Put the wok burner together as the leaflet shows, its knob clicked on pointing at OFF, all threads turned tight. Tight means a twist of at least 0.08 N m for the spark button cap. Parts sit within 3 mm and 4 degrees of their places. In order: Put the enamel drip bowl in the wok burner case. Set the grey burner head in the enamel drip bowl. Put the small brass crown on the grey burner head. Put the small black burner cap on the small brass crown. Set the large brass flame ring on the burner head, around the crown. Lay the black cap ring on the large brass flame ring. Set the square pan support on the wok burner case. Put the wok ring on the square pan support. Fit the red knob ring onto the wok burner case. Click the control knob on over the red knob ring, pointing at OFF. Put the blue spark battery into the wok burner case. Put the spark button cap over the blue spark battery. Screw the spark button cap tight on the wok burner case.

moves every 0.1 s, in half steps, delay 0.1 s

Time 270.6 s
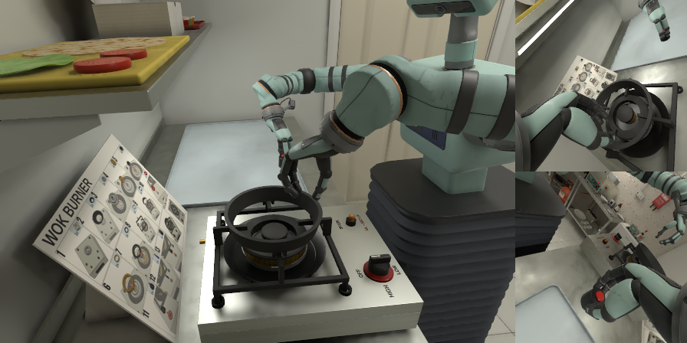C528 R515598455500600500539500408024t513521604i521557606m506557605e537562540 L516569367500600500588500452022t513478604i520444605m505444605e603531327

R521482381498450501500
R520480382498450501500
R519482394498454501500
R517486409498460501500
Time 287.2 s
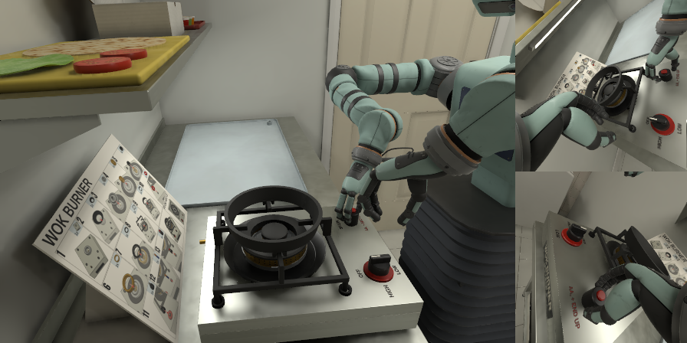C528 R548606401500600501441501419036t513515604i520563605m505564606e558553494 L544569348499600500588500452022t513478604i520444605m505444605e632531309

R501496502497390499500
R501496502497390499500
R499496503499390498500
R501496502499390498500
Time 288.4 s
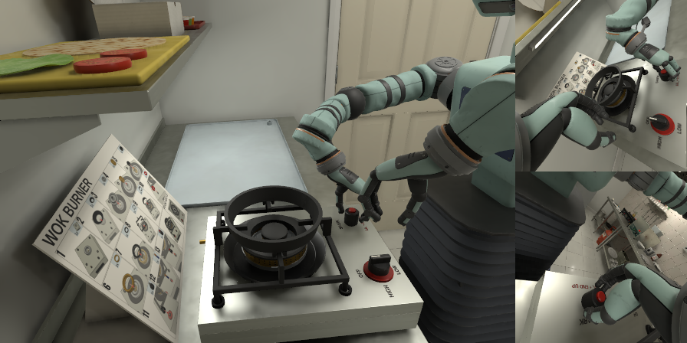C528 R548606401500600499581500442036t513515604i520563605m505563606e562564476 L544569348499600500588500452022t513478604i520444605m505444605e632531309

hold
R501496502t500505500i500495500m500494500
Rt500499500i500495500m500494500
Rt500499500i500495500m500499499
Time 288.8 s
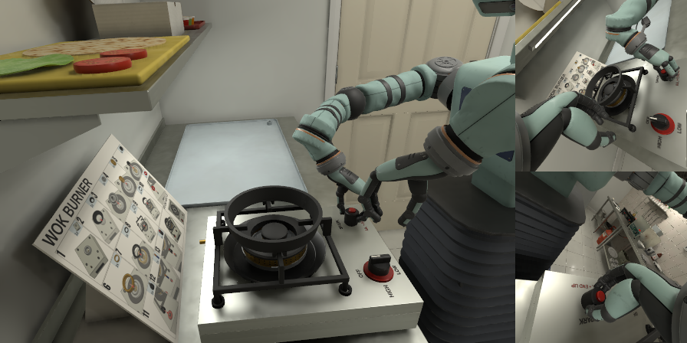C528 R548605401500600500581500442027t513518605i520557606m505558606e562564476 L544569348499600500588500452022t513478604i520444605m505444605e632531309

Rt500505499i499499499m500497498
Rt501511498i499498499m500496498
R502496503500502500500t501511498
R502496503500538500500t501509498i500496499
R502498503500582500500m500495498
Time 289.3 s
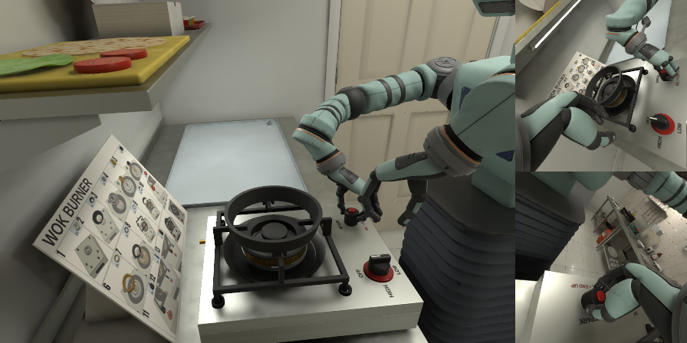C528 R547606401500600500574500432025t513520604i520558605m506558605e561564480 L544569348500600500588500452022t513478604i520444605m505444605e632531309

R502498503500604500500t500509498i499496499
R502496503498610501500t500510498i499495499m499494498
R502496503498610501500t501511498m499493498
R501498502497608499500i499494499
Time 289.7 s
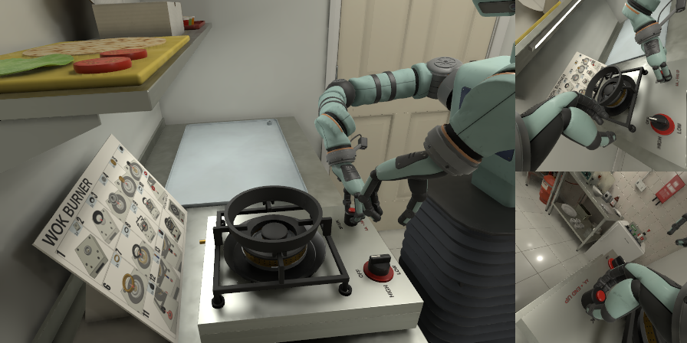C528 R547606401499600501501501400024t512521604i520558605m505558605e559559496 L544569348499600500588500452022t513478604i520444605m505444605e632531309

R503498501497608499500m500493498
R504496502500610500500t501511497
R502496503500610500500
R501498502498610501500
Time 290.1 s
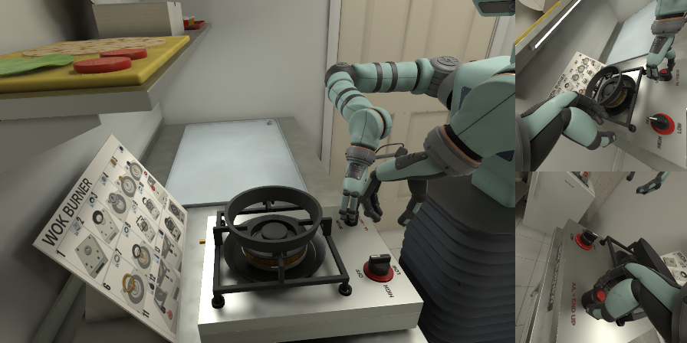C528 R548606401501600500427501432024t513521604i520558605m505558605e559548491 L544569348500600500588500452022t513478604i520444605m505444605e632531309

R501498502501610502500e517452409
R502496503501610502500
R502496503501610502500
R501496502503608501500
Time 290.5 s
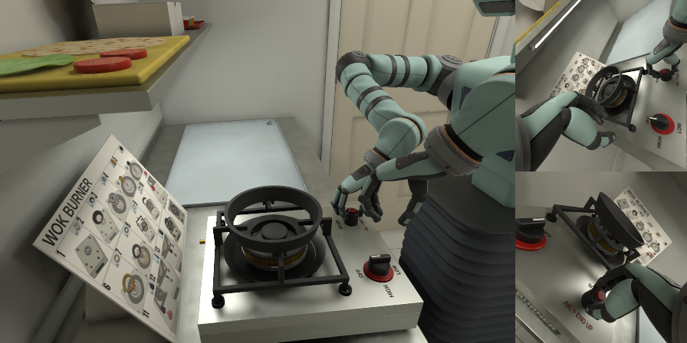C528 R547606401500600499400501509024t513521604i520557605m505557605e564538471 L544569348500600500588500452022t513478604i520444605m505444605e631531309

R502496503503572501500
R504496502501528502500
hold
hold
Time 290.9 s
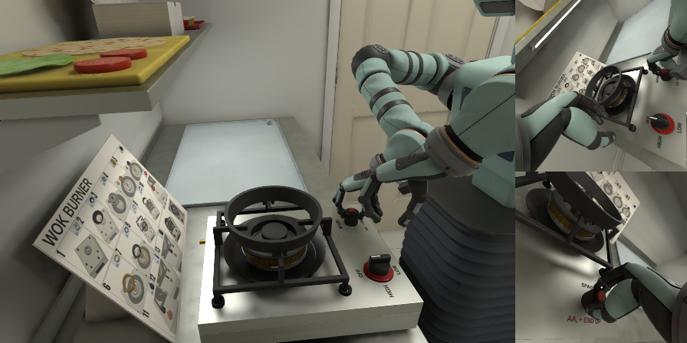C528 R547606401500600500409500541024t513520604i520557605m505557605e569535461 L544569348500600500588500452022t513478604i520444605m505444605e631531309

Rt500510498i499495499m500495499
Rt500504499i500498499m500498499
Rt500499500i500501500m500501500
Ri500501500
Rt500498500i500502500m500501500
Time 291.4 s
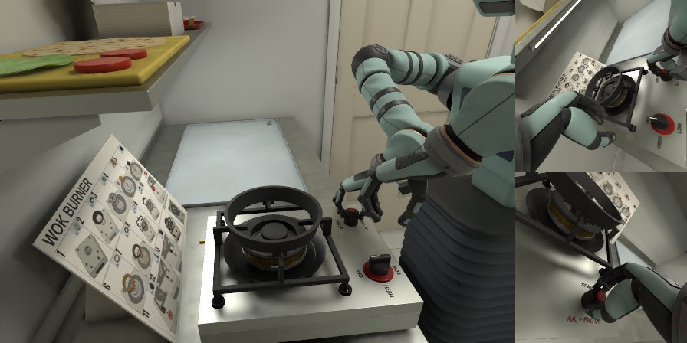C528 R547606401500600500408500540028t513518604i521559605m505559606e569535461 L544569348499600500588500452022t513478604i520444605m505444605e632531309

Rt500498500i500502500m500502500
Rt500496500i500505500m500505500
hold
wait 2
R502496503500498500500
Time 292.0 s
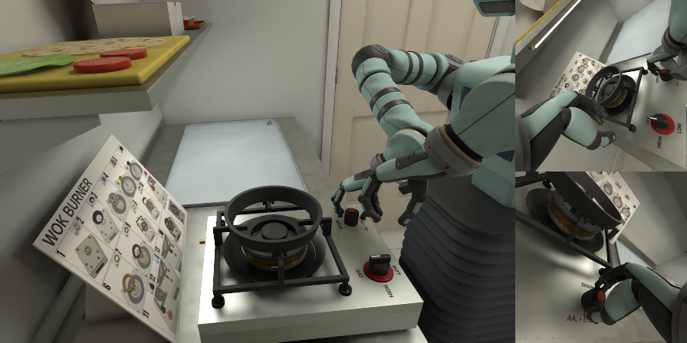C528 R548606401500600500408500540036t513515604i521564605m505564606e569535461 L544569348499600500588500452022t513478604i520444605m505444605e631531309

R502496503500468500500
R501498502499428498500
R502498503499410498500
R500498504498406501500
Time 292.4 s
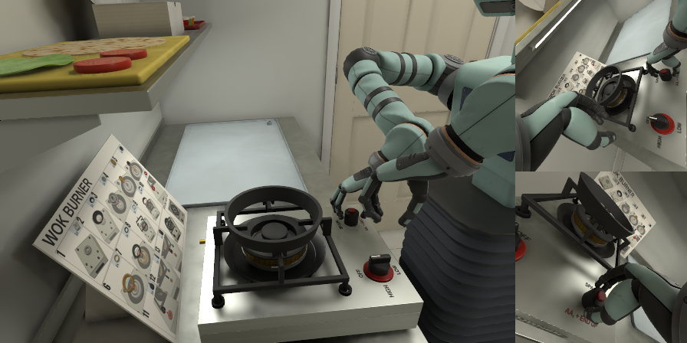C528 R548606401501600501400501497036t513515604i521564605m505564606e563539473 L544569348499600500588500452022t513478604i520444605m505444605e631531309

R502498503498404501500
R504496502500404500500
R503496501500404500500
R501498502499404498500
